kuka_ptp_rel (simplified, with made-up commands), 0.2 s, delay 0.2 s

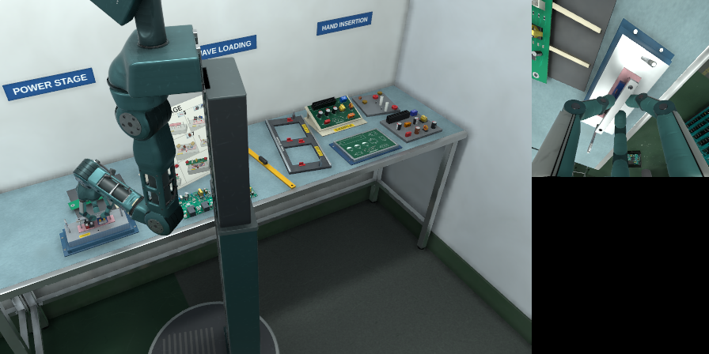R joints 34 -6 123 -24 -82 -144, 317 -213 91, 5 -2 -100, -28 96 -3, 18, tips 0 -18 153, 15 9 152, -15 8 152. Torso joints 741. Base. Camera -27 1003 1145, -15 -77 -62, -98 19 -1

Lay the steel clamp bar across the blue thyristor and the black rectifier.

PTP_REL {A1 0.00, A2 0.05, A3 -0.08, A4 0.00, A5 0.01, A6 0.00}
GRIP(3.4)
